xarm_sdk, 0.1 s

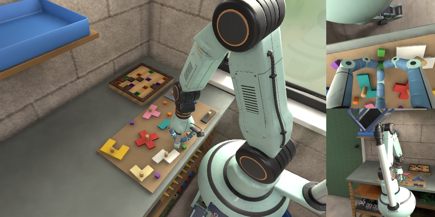R -105 -277 22, 5 5 -100, 70 -72 0, 13, tips 0 -14 133, 13 8 133, -12 7 133. Base. Camera 430 -88 737, -64 -33 -69, -51 86 7
arm.set_servo_cartesian([-105.2, -277.1, 22.4, -180.0, -4.1, 44.3])
arm.set_gripper_position(78)
arm.move_thumb(0.0, -14.2, 132.9)
arm.move_index(12.9, 7.7, 133.1)
arm.move_middle(-12.3, 7.3, 132.8)
base.move(0.0, 0.0, 0.0)

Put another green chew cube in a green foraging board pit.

arm.set_servo_cartesian([-105.2, -277.1, 22.0, -179.9, -4.1, 44.3])
arm.set_gripper_position(0)
arm.move_thumb(0.0, -12.6, 132.1)
arm.move_index(10.4, 5.8, 131.1)
arm.move_middle(-9.8, 5.8, 130.8)
base.move(0.2, 0.2, 0.0)
